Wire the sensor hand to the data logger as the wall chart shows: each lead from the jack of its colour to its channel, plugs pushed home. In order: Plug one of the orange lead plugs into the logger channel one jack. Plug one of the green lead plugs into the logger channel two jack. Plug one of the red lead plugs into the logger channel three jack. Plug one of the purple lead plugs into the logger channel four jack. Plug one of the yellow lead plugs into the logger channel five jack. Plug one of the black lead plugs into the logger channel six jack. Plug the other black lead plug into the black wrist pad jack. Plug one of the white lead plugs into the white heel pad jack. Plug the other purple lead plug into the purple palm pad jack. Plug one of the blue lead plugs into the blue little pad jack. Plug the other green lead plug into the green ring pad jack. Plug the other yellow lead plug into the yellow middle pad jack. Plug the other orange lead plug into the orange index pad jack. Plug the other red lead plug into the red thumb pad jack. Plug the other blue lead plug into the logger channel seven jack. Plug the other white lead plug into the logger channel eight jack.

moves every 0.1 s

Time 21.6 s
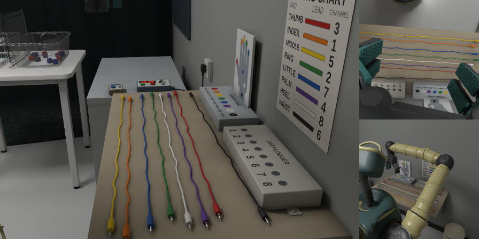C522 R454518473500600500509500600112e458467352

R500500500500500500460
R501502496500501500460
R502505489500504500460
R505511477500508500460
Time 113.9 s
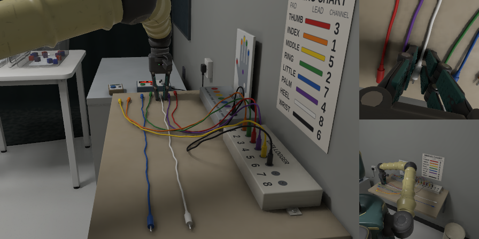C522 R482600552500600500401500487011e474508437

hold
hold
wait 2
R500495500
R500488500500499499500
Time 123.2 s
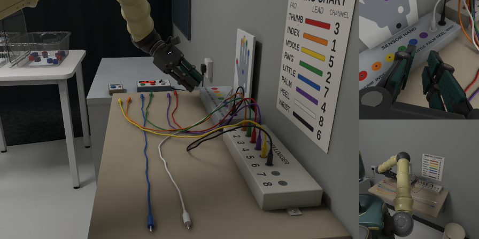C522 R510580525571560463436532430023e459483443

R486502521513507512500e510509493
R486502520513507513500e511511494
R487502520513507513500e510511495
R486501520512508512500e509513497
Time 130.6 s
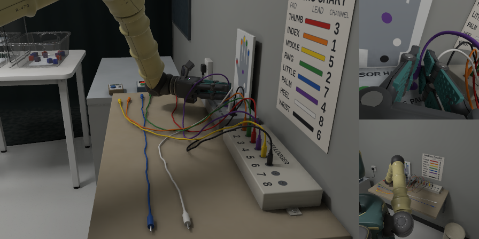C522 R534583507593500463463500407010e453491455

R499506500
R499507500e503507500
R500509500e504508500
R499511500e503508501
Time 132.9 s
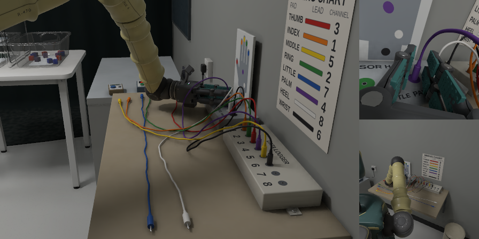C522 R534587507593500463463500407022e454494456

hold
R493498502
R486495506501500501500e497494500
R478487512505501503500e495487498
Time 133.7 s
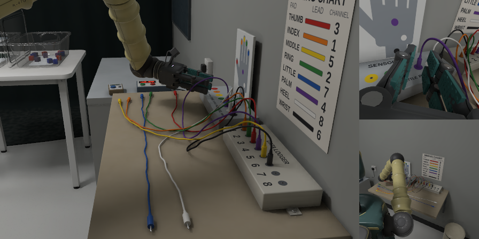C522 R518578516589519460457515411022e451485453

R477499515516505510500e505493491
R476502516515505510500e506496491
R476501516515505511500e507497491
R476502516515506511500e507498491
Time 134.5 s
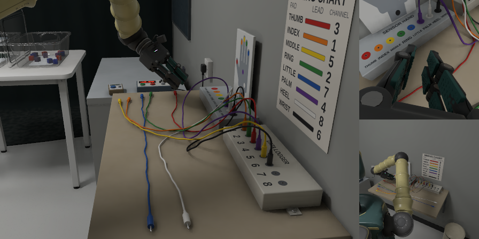C522 R497580530569563464435532431022e457483446

R477502515513506513500e510504492
R477502516513507513500e510505492
R476502516513508513500e510507493
R476502515512508513500e510508493
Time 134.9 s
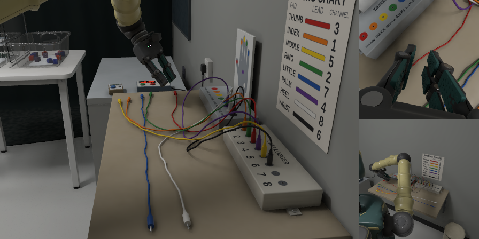C522 R488580536555578470424531443022e460485443

R477501515511508513500e510509493
R477502515511509513500
R477502515511509513500
R477502515511510513500
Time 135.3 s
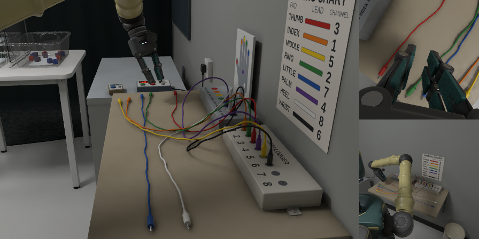C522 R476581543533592480411523460022e464488441

R478502515511510513500e511513493
R479503515511510513500e512515492
R481505513510510513500e512515492
R485511509510510513500e515518490
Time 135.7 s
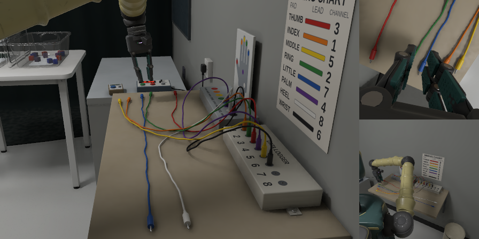C522 R467582549512599491403510476022e468493438

R491517506510510512500e517520486
R496518503507508509500
R499513501505505506500
R499507500
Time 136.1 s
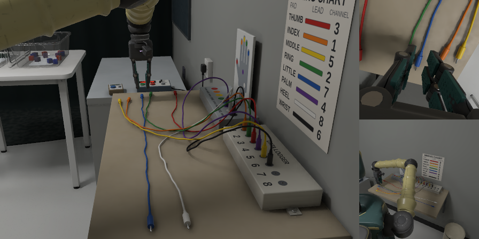C522 R466589550500600499401500486022e473500434

R500503499501501501500
hold
hold
hold
hold
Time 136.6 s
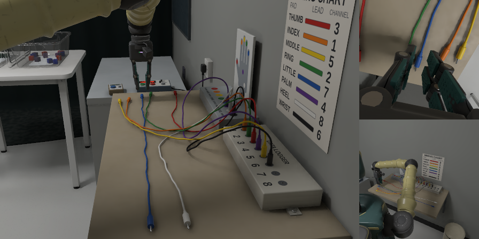C522 R466589550500600500401500487022e474501434

R499509500500500500497
R498519500
R497522501500499500500e501511504
R498519501e502512503
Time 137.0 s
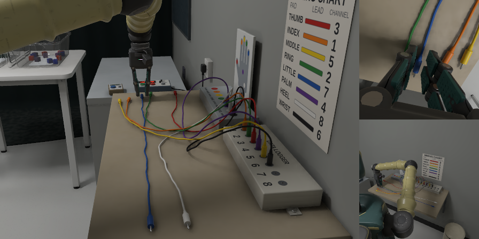C522 R465596550500600500401500486019e474503435

R499515500e502510502
R500511500
R500505500
hold
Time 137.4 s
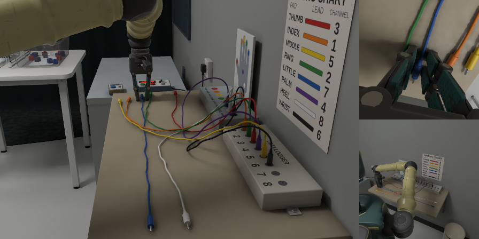C522 R465600550500600500401500486019e474506435

R499500499500500500490
R500500499500500500480
R500500500
hold
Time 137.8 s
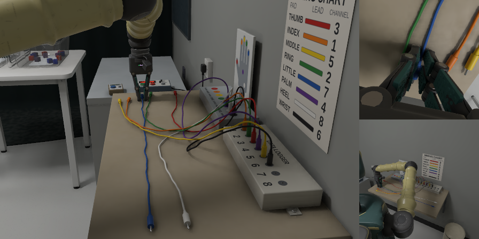C522 R465600550500600500401500486010e475506435

hold
hold
R500494500
R500487500499499499500
R500476500497497497500e494486502
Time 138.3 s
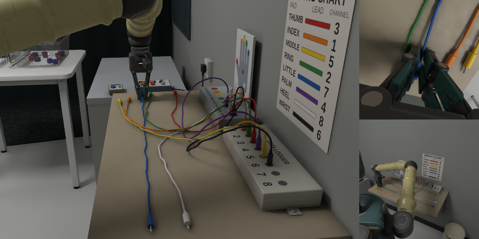C522 R465599550500600500401500486010e474505435

R500468499495495494500e490480505
R503465498493493491500e485474509
R507467496491491489500e482473512
R516477493489490488500e484480511
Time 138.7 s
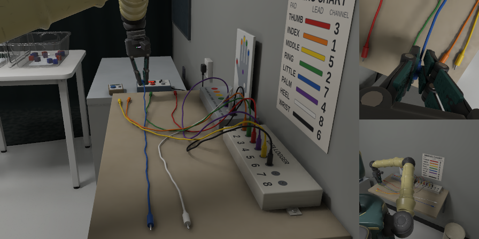C522 R466584549513599491404510475010e469495438

R523488489489489487500
R527494487489489487500
R528495486489490487500
R528496486489491486500e491491506
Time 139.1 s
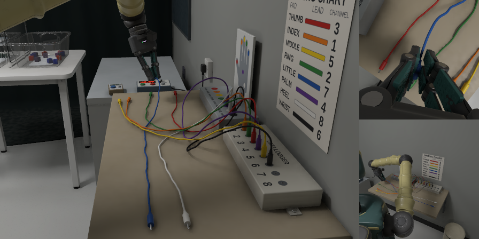C522 R477580544533592479412522458010e464488441

R529497486489491486500e492492505
R530497485489491486500e491491506
R530495485488491486500e491492506
R529495486487492487500e491494507
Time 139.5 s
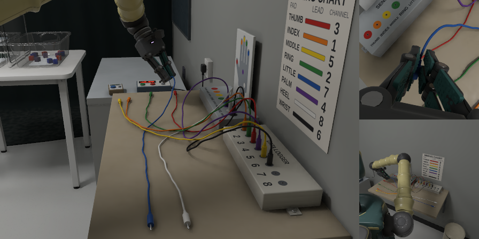C522 R490578538554579471424531443010e460485443

R530496485487493487500e491495508
R531496485487493487500e492496507
R530496485487493487500e492497507
R530495485486493487500e492498508
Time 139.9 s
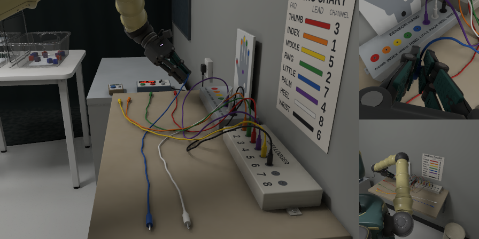C522 R503576532570562464437531429010e457483446

R531496485486494487500e493500508
R531496485486494488500e494501508
R530496485485494488500e494502508
R530495485484495488500e495504508
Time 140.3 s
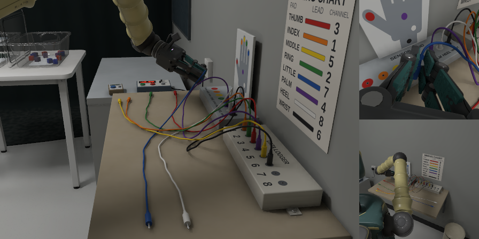C522 R517574525583539460449525418010e454483449

R530496486484495489500e496506508
R529498486484495490500e496507508
R527500487484495490500e496508508
R521506490485495490500e496513512
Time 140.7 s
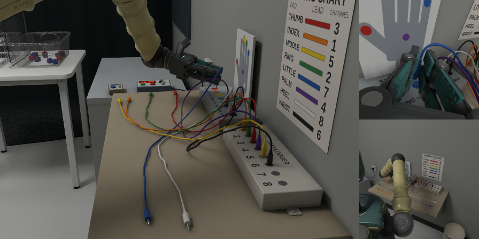C522 R529573519590516460458512410010e453486452

R513513494486496492500e495517515
R505516497488496494500e496517513
R501513499492497496500
R499507500
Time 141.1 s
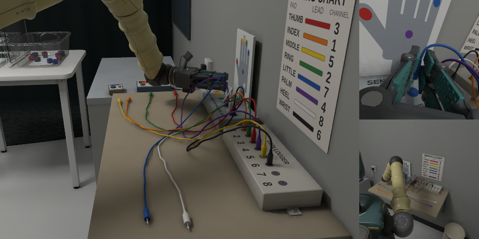C522 R533579518593501464464500407010e451493457

R500502500
hold
hold
hold
hold
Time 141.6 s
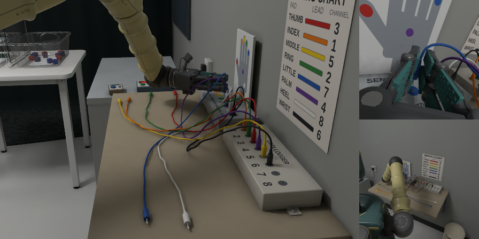C522 R533579518593500464464500407010e451493458

R499505497
R498510494
R499510496
R500507499
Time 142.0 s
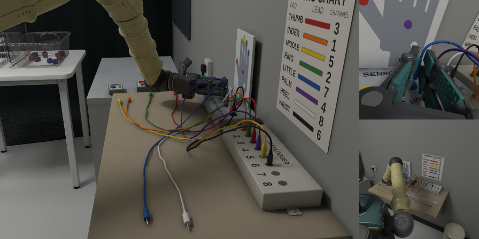C522 R533582516593500464464500407010e451495458

R500506500
R500507500
R500508500
R499510501e503509502
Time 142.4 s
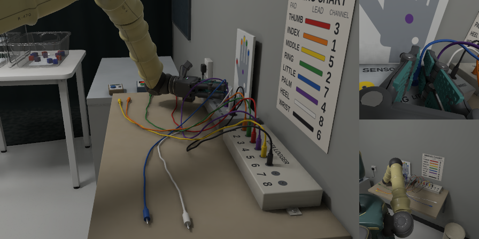C522 R533585516593500464464500407010e451497459

R499511500e504509501
R499511500e503508501
R499510500500500501500
R499506500
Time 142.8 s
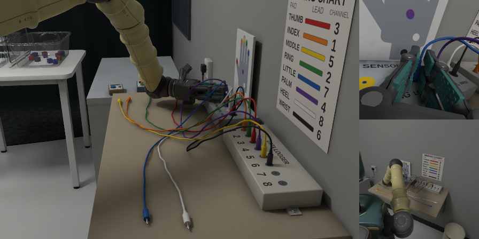C522 R533587516593499463463500407010e452499459

R499502500
R499498500
R499497500
hold
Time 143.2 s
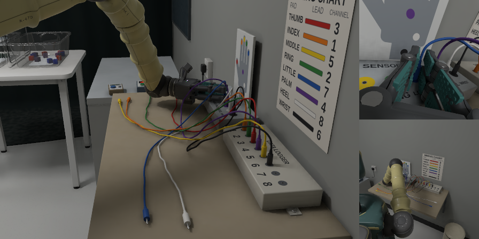C522 R533587516593500463463500407010e452498459

hold
R499497500500500500514
R499497500500500500513
hold
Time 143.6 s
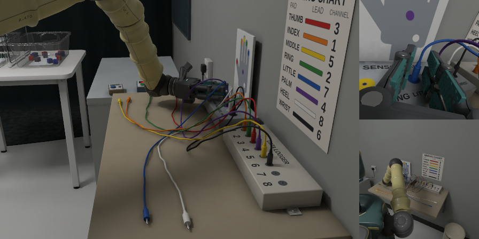C522 R533586516593500463463500407023e452498459

hold
hold
hold
hold
R493497503
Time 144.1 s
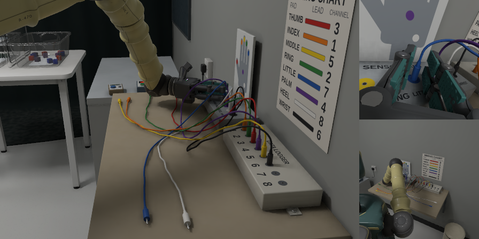C522 R533586516593500463463500407023e452498459

R486494507502501501500
R477487512506502502500e494488500
R473481515509503504500e495483497
R474482516513504506500e497483495
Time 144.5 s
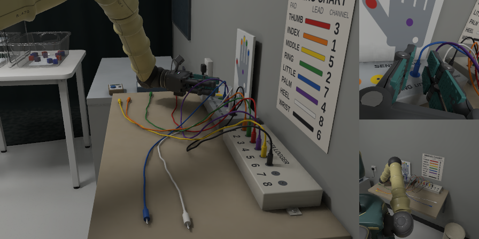C522 R524581521592506462461506408023e450493459

R476487516516506508500e500487493
R478494516516506509500e503493493
R480499515516506509500e505496493
R481502515516506510500e506498493
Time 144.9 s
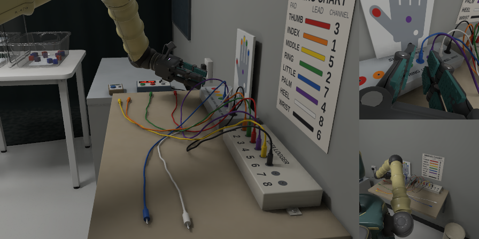C522 R514578527587527458452521415023e450489456

R480502515516506510500e507499493
R480502515516506510500e507499492
R480502514515506511500e508500492
R480502514515506511500e508500492
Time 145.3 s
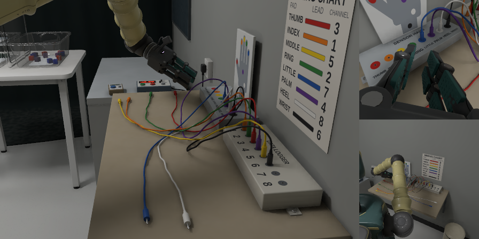C522 R505579534577550460441531426023e453489453

R480502515515507511500e508501492
R480502515514507512500e509503492
R480502515513507512500e509504492
R480502514513508512500e509505493
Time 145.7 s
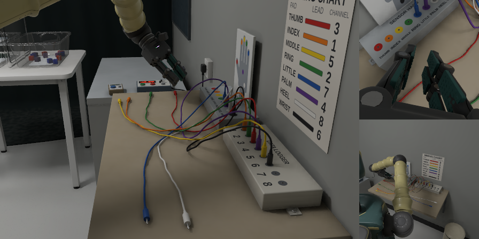C522 R496580540563570465428534440023e457490451

R480502514513509512500e509506492
R480502514513509513500e510507493
R480502514512509513500e510509493
R481501514512509512500
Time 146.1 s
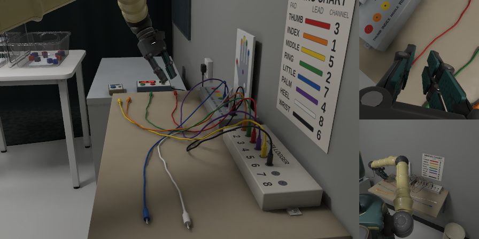C522 R487581546544586472415530457023e460493448

R481502514512509512500
R481501514512510513500
R481502514511511513500
R482503513511511512500e511513493
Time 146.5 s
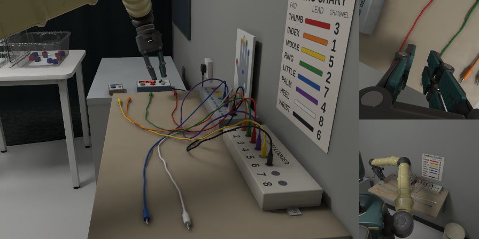C522 R479581552524596483405519475023e464496446

R483506512511511512500e513515491
R487511509511511512500e515517488
R493517506510510511500e516519487
R497518503508508508500
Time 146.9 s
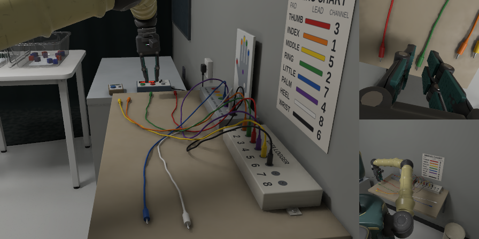C522 R473585557505600495400505492023e469503441

R499513500505506505500
R499506499503503503500
R499502500
hold
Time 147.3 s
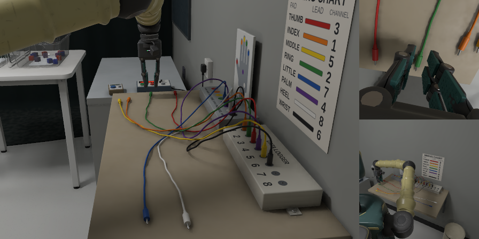C522 R473589557500600500400500498023e472505439

hold
hold
hold
R501500500
hold
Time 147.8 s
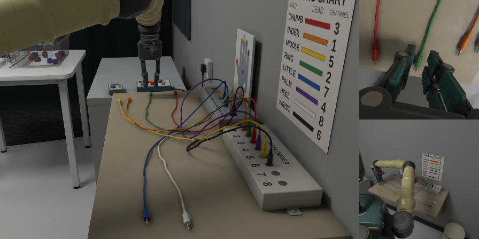C522 R473589557500600500400500498023e472506439

hold
hold
R498510500500499500500
R497519500
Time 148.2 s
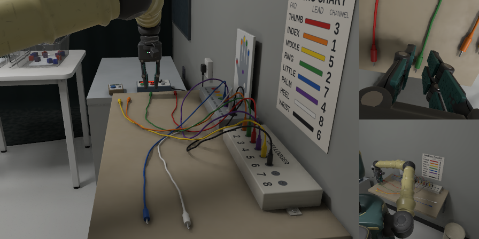C522 R473590557500600500400500497023e472506439

R497523500e502513503
R498520499e502512503
R499515499e501508502
R500510500e501506500
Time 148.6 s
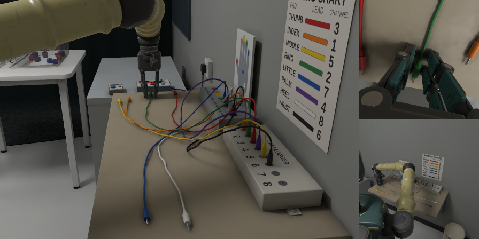C522 R472599557500600500400500497023e473511440

hold
hold
R500501500500499500477
hold
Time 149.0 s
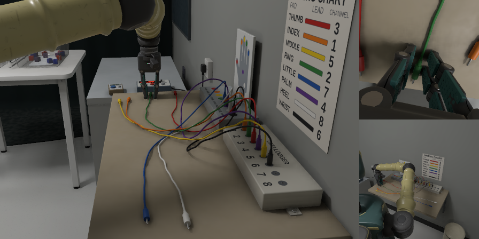C522 R472600557500600500400500496019e473512440

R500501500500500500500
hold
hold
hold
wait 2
